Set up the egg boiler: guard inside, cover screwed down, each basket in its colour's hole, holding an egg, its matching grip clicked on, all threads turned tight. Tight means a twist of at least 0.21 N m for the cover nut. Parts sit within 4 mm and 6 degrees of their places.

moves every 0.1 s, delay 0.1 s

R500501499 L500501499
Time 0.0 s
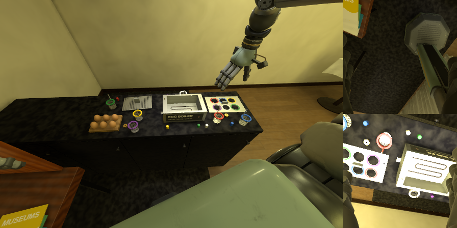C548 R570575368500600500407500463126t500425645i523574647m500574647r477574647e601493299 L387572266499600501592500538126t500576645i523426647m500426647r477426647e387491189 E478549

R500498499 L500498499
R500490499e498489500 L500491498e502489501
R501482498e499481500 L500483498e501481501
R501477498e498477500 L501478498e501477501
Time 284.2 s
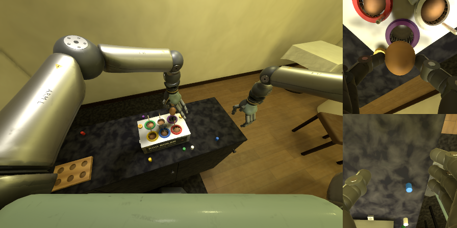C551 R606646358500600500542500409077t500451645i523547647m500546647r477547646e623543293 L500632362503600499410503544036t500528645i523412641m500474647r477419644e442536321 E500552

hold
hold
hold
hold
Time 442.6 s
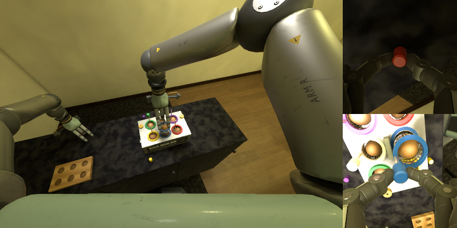C551 R487620343504599488516487402011t500485643i523577645m500514646r477578645e542514312 L342676348500600500414500552013t500516645i523421645m500485646r477422645e377566291 E500552

R501502498500499499500
R501504498499498498500
R501503498499498499500
hold
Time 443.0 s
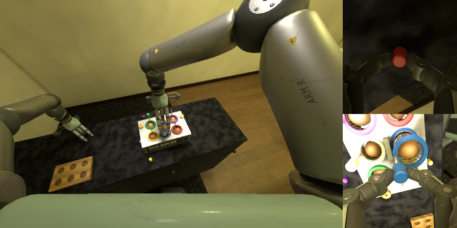C551 R487621343506599487518486403011t500485643i523577645m500514646r477578645e540514312 L342676348500600500414500552013t500516645i523421645m500485646r477422645e377566291 E500552

hold
hold
hold
R502504498
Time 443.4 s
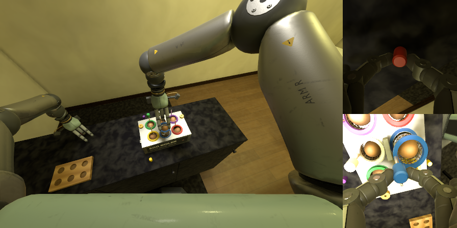C551 R487621343506599487519486403011t500485643i523577645m500514646r477578645e540514312 L342676348500600500414500552013t500516645i523421645m500485646r477422645e377566291 E500552

R502507498
R502508499e498508503
R501506499e498510504
R501503499
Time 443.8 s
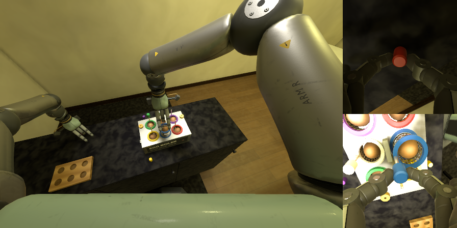C551 R487623343506599487519486403011t500485643i523577645m500514646r477578645e540516313 L342676348500600500414500552013t500516645i523421645m500485646r477422645e377566291 E500552

hold
R502501498
hold
hold
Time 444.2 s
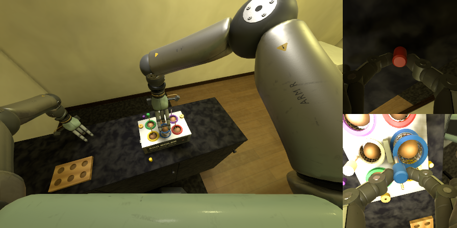C551 R487624343506599487519486403011t500485643i523577645m500514646r477578645e540518314 L342676348500600500414500552013t500516645i523421645m500485646r477422645e377566291 E500552

hold
R501507499
R501513499
R501517499
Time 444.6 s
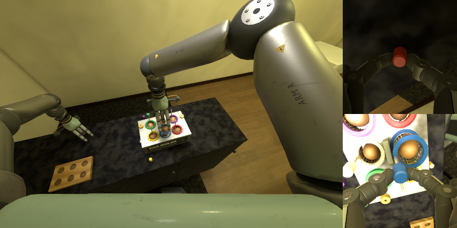C551 R487627343506599487519486403011t500485643i523577645m500514646r477578645e540519315 L342676348500600500414500552013t500516645i523421645m500485646r477422645e377566291 E500552

R501517499
R501515498
R501512498e497512504
R502511498e498513504
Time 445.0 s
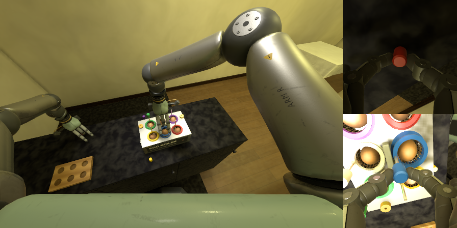C551 R487633343506599487519486403011t500485643i523577645m500514646r477578645e539525316 L342676348500600500414500552013t500516645i523421645m500485646r477422645e377566291 E500552

R502509499m500453464e498511503
R501506499e496506501
Re497502500
R501501498
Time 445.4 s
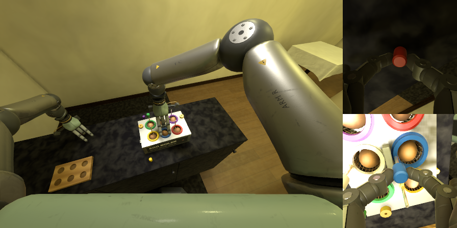C551 R487636343506599487518486403011t500485643i523577645m500514646r477578645e540527317 L342676348500600500414500552013t500516645i523421645m500485646r477422645e377566291 E500552

R502502498
hold
R501501499
hold
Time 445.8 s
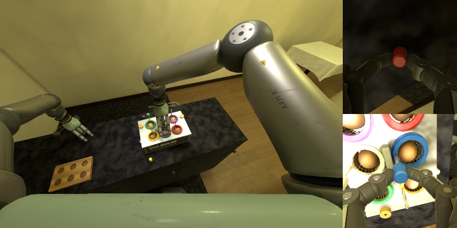C551 R487636343506599487518486403011t500485643i523577645m500514646r477578645e540528317 L342676348500600500414500552013t500516645i523421645m500485646r477422645e377566291 E500552

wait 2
R502499498
R502498498
R504496498501500503500
R507495497502500506500
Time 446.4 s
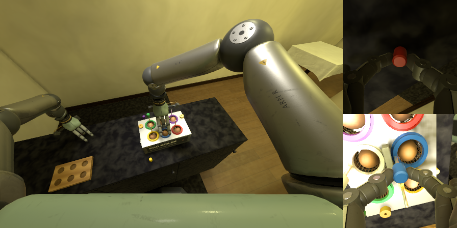C551 R488635343504599487519487403011t500485643i523577645m500514646r477578645e542527318 L342676348500600500414500552013t500516645i523421645m500485646r477422645e377566291 E500552

R509495496503500508500
R509495496503500509500
R508496496503500508500
R506498497503500507500
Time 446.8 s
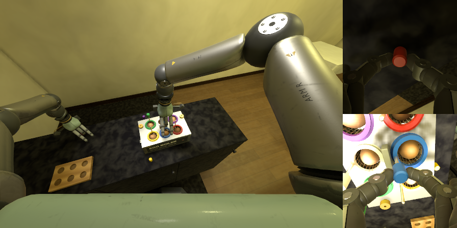C551 R490633342492599492520494402011t500485643i523577645m500514646r477578645e556525319 L342676348500600500414500552013t500516645i523421645m500485646r477422645e376566291 E500552

R504499498501500504500
R502500498
hold
R501501499
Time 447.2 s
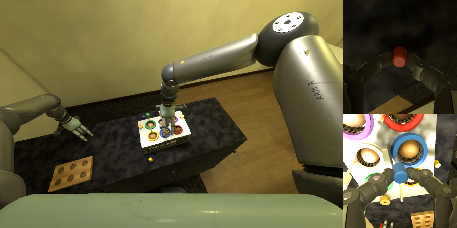C551 R491633342488599493520495402011t500485643i523577645m500514646r477578645e560525319 L342676348500600500414500552013t500516645i523421645m500485646r477422645e377566291 E500552

R499502500499500497500
R496502501498500493500
R493504501497500492500
R493505501497500492500
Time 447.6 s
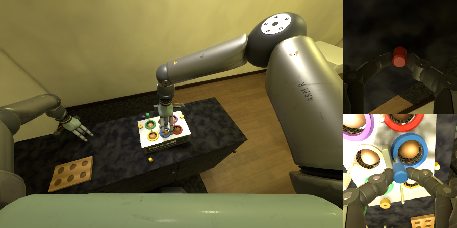C551 R489634342496599490520491402011t500485643i523577645m500514646r477578645e551526319 L342676348500600500414500552013t500516645i523421645m500485646r477422645e376566291 E500552

R495505501498500493500
R497504500499500494500
R499504499499500496500
R499503499499500498500
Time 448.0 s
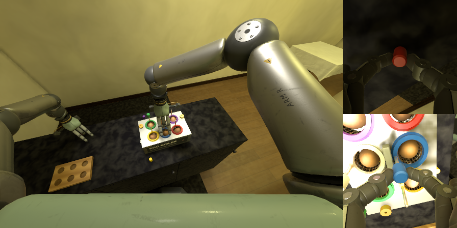C551 R487636343505599487519486403011t500485643i523577645m500514646r477578645e541527317 L342676348500600500414500552013t500516645i523421645m500485646r477422645e377566291 E500552

R501502499
hold
R501501499
R501501499
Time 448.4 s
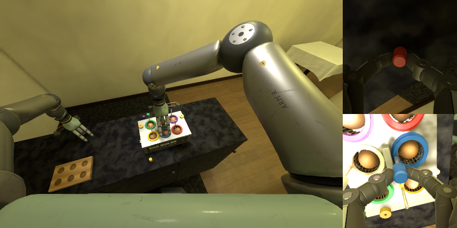C551 R487636343506599487518486403011t500485643i523577645m500514646r477578645e540528317 L342676348500600500414500552013t500516645i523421645m500485646r477422645e377566291 E500552

hold
hold
hold
Rt500523488m500461475 L504489499
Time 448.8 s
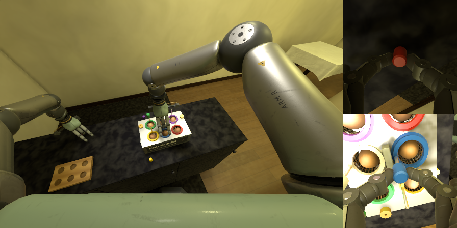C551 R487637343506599487518486403011t500485643i523577645m500514646r477578645e540528318 L342676348500600500414500552013t500516645i523421645m500485646r477422645e377566291 E500552

Rt500508497m500485494 L508478499
Rt500499500m500500501 L519472498500501500500
Rm500501500 L532471498500502500500
Rt500499500 L542473498500502500500
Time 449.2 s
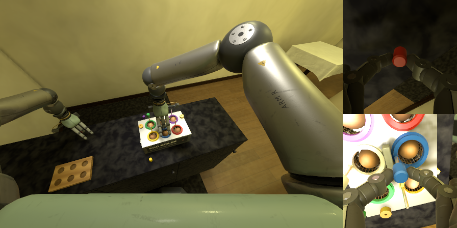C551 R487636343506599487518486403015t500483643i523577645m500516647r477578645e540528318 L350665348500600500415500553013t500516645i523421645m500485646r477422645e371557285 E500552

Rm500500499 L549477498500502500500
Rt500498500m500502500 L551482499500502500500
Rt500492501i500508496m500508500r500508496 L552483499500502500500
Rt500488501i500514492m500510500r500514492 L552483498499502500500
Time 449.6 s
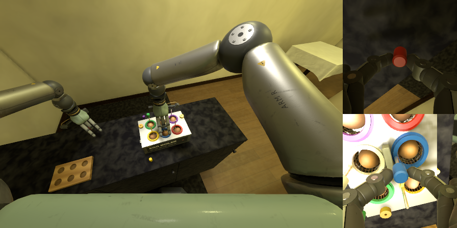C551 R487637343506599487518486403021t500481643i523579644m500519647r477579645e540528318 L372656349500600501417499556013t500516645i523421645m500485646r477422645e368552282 E500552

Rt500491501i500514492m500506500r500515491 L552483499499503499500
Rt500496501i500513492r500513491 L552484499500503499500
Ri500509494r500512491 L552484499500502500500
Ri500508494 L552483499500502500500
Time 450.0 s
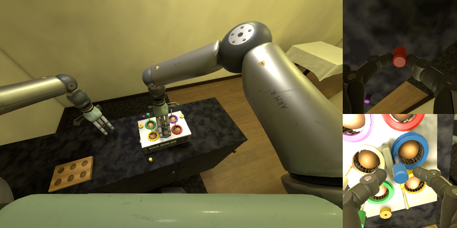C551 R487637343506599487518486403034t500473644i523595635m500525647r477597634e540528318 L394649349500600500419500559013t500516645i523421645m500485646r477422645e370550285 E500552

R501499498i500507495 L551483499500503500500e514487518
R502490498r500503498 L551484498499503500500e519483522
R505480499i500503498 L552483499499502500500e521483523
R518476498 L551484498500502500500e523481522
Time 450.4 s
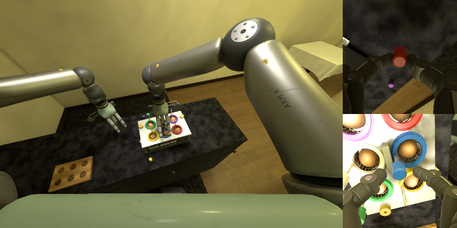C551 R488632343506599487518486403034t500473645i523602629m500525647r477603629e541525317 L417641349500600500421500562013t500516645i523421645m500485646r477422645e378544293 E500552

R532479496501500500500 L551484498500503500500e525482522
R544490496502500501500r500501499 L551484499e528482522
R552501496502500501500i500501499 L553483499500502499500e532481522
R555509496502500501500 L551484499500503500500e532484520
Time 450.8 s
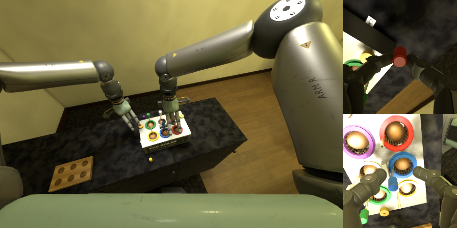C551 R505627342505599490519489402034t500473645i523602630m500525647r477601631e559518316 L439634350500600500424500564013t500516645i523421645m500485646r477422645e389536303 E500552

R554512496r500502498 L550484499500503500500e535483519
R553513495502500501500e546505496 L550484499500502499500e539479517
R551512495e551511494 L550484499500502499500
R552512495502499501500e552518492 L550484499500503500500
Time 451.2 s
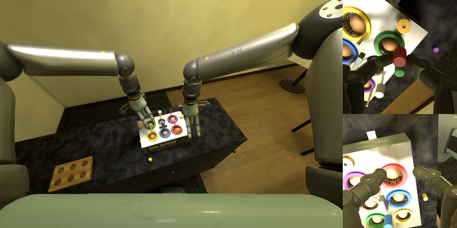C551 R528632341503600492519492402034t500473645i523601630m500525647r477601631e580520314 L461627350500600500426500567013t500516645i523421645m500485646r477422645e404528310 E500552

R554513495502499500500e552522489 L551484499500503500500
R553513496502500500500e549520485 L551484499500502500500e544486510
R552513495502500501500e545515481 L550485499500502500500e547482506
R552512495502500501500e544517477 L550487499500503500500e548487505
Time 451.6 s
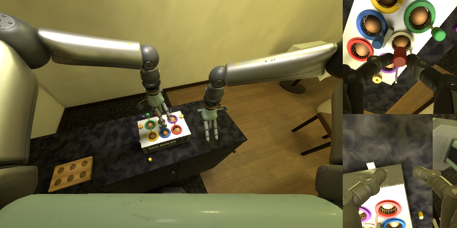C551 R551638340502600496519495402034t500473645i523601630m500525647r477601631e603529307 L484619350500600500429500570013t500516645i523421645m500485646r477422645e423522315 E500552

R550511495502500500500e540516476 L550493498e547497505
R543510496502500500500e533514477 L543507499500502499500e541507506
R533509497502500500500e528515479 L531521499500502499500
R522506498502500500500 L515525499
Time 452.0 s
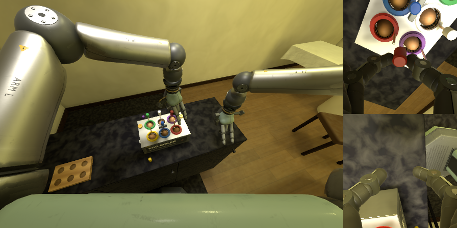C551 R570642339500600499520499402034t500473645i523601630m500525647r477601631e618536297 L502622350500600500431500573013t500516645i523421645m500485646r477422645e440524318 E500552

R514504498 L504522499501501500500
R505501498 L499512499
hold
hold
